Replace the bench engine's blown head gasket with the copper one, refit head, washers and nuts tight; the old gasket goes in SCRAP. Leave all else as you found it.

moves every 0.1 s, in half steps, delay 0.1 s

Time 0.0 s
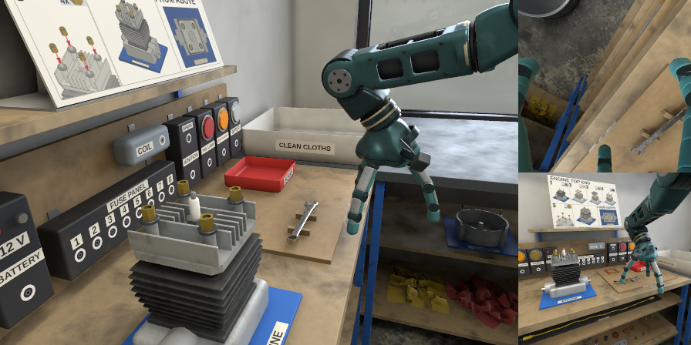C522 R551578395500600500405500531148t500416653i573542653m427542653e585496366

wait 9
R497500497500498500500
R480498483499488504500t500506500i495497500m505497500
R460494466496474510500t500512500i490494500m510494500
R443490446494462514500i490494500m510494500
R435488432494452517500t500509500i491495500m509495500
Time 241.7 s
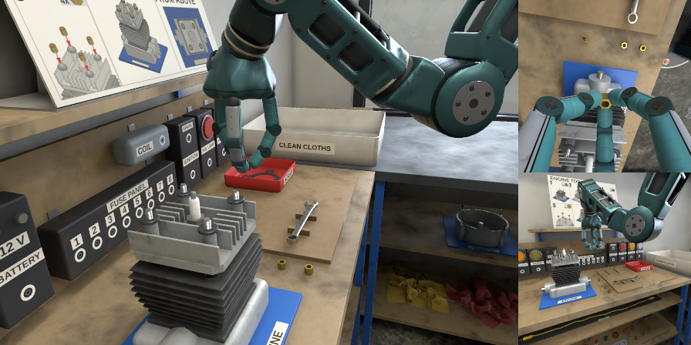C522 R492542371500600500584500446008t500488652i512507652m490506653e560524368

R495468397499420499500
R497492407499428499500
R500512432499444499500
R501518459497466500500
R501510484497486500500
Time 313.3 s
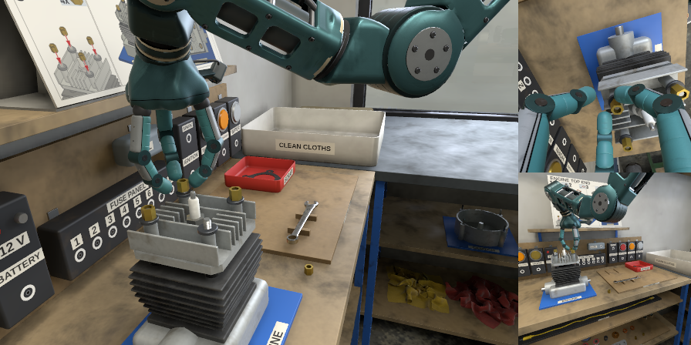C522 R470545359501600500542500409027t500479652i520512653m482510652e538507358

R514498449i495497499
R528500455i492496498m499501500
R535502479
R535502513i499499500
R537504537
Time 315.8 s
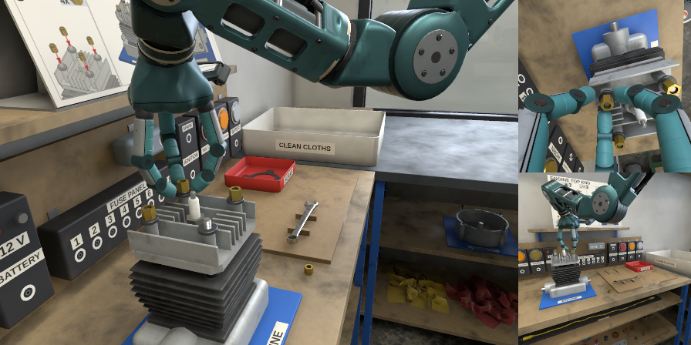C522 R474545357500600500542500409025t500479652i517510653m482510653e542511357

R521500515
R493500530
R469500528
R453502519
R456504496m507496497
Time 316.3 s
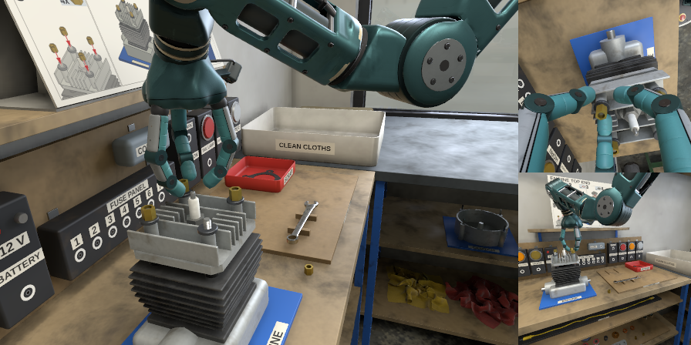C522 R475545360500600500542500409028t500479652i517510653m478513654e541510359

R470500473
R493498459m501499500
R511498446
R527500456i493496497
R537502483i494497497
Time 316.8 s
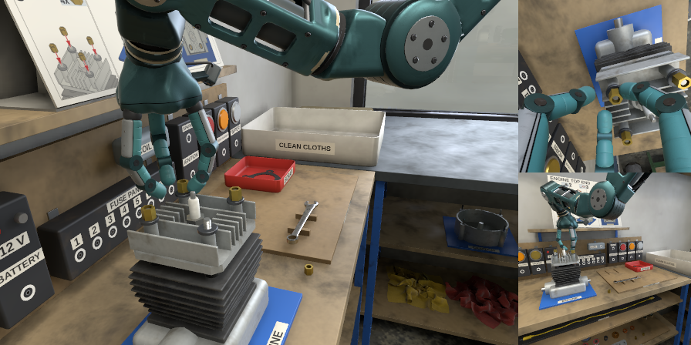C522 R472545353500600500542500409026t500479652i520512653m482510653e540508355

R535502515i499499499
R537504537t500504499
R523502545t500507498
R496496541
R469498526t500501500
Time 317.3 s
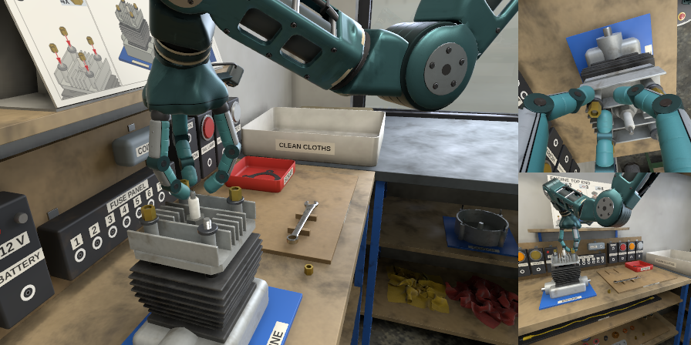C522 R478545358500600499542499409028t500480652i517510652m478513654e544513359

R451502516t500499500m506496497
R453504499m508495496
R469500477m504498498
R494496460m501500500
R514496446i496498499
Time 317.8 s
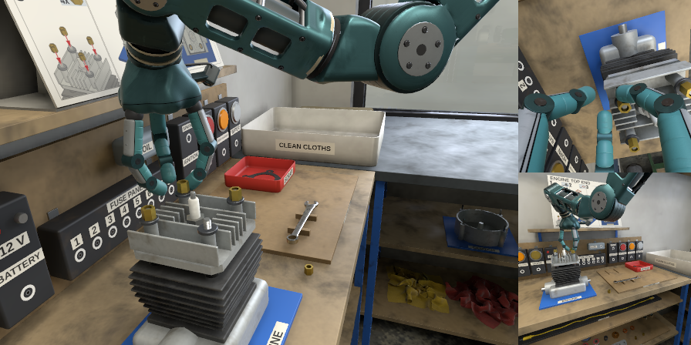C522 R470546360501600500541500409028t500479652i523513654m483510652e538507357

R527500453i493496498
R537502477i494497498m499500500
R534502511i498499499
R535504538t500505499i501500500
R523502548t500508498
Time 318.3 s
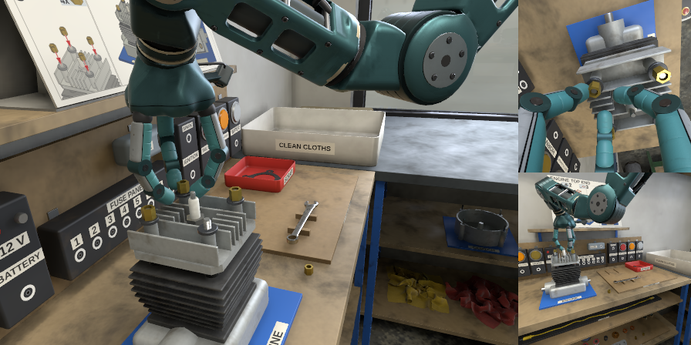C522 R477546355500600500542500409026t500477653i517510652m482510652e544512357

R497496542
R470498524t500501500
R451502513t500499500m508496498
R453504496m509495497
R469502477
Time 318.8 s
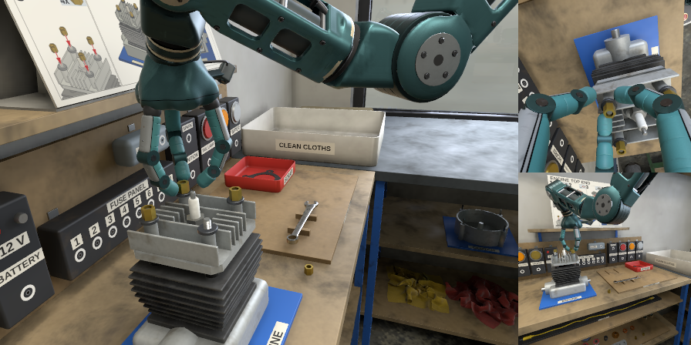C522 R472546360500600500542500409026t500480652i518510652m481511653e539508359

R494496460m501500500
R513498448i495497498
R527500456i492495498
R537502480i493496498
R535502513i498499500
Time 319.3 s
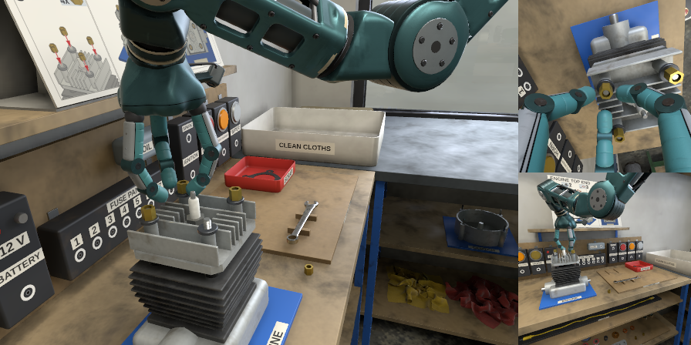C522 R474545352499600500542501409027t500476653i517510652m482510652e541510355

R537504537i501500500
R524502547t500507498
R497496542
R469498526t500501500
R452502514t500499500m507496497
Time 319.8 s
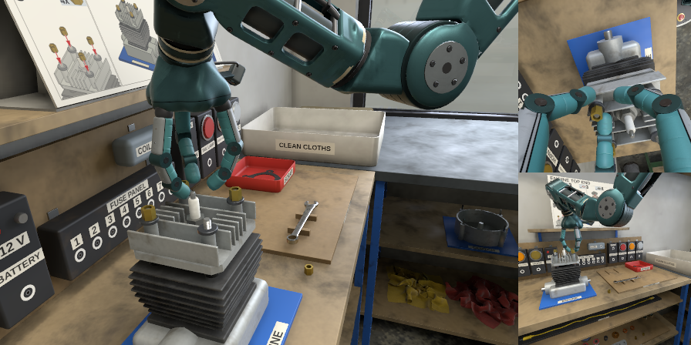C522 R477545359500600499543500410030t500480652i518510652m475514655e543512359

R470504499m509495496
R501500479500496500500m504498498
R514496477500464500500m501500500
R511496486500432500500
R506498494499416501500m499501501
